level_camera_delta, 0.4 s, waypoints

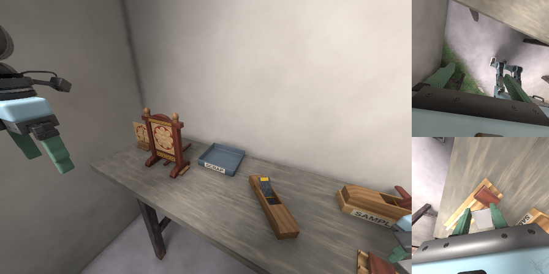R 424 376 123, 10 99 6, -17 -4 98, 42. L -322 165 229, 0 100 0, 93 0 -37, 110. Base. Camera 462, 0 45 89, 100 0 0

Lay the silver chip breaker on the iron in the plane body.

R442480588506551522490 L500500500500500500500 B500500500
